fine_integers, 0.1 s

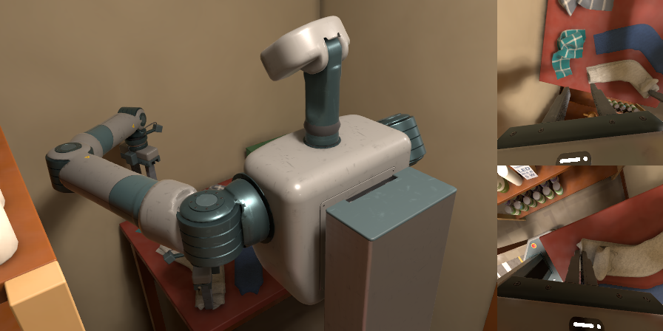R 358 151 15, 0 0 -100, 86 -51 0, 4. L 730 144 211, 0 0 -100, -93 -37 0, 52. Base. Camera -480 497 980, 74 -45 -50, -56 -83 -7
35800,15144,1476,-27294,-15469,18,444,73031,14407,21076,26021,-17577,51,5161,0,0,0

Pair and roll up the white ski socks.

35845,15133,1650,-27207,-15423,158,636,73035,14397,21070,26020,-17578,49,5161,0,4,-2
